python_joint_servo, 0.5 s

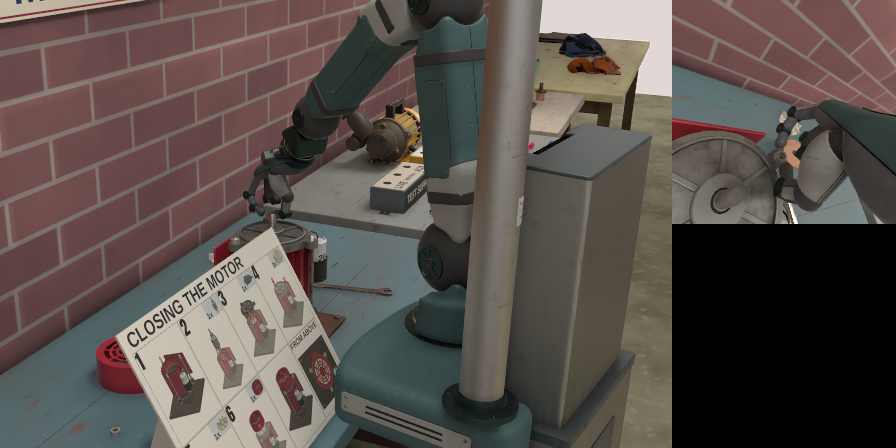R joints 20 4 129 10 3, 497 -145 187, 1 3 -100, 92 -39 0, 4, tips 9 33 106, 28 60 108, 6 44 69. Torso joints 569. Base. Camera -416 1032 720, 52 -79 -34, -83 -56 2
arm.servo_j([0.357, 0.067, 2.251, 0.177, 0.055])
arm.gripper.move(0.004)
arm.move_thumb(0.009, 0.033, 0.106)
arm.move_index(0.028, 0.060, 0.108)
arm.move_middle(0.006, 0.044, 0.069)
torso.move(0.569)
base.move(0.000, 0.000, 0.000)

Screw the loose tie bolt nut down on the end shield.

arm.gripper.move(0.000)
arm.move_thumb(0.013, 0.040, 0.105)
arm.move_index(0.024, 0.051, 0.106)
arm.move_middle(0.006, 0.044, 0.068)
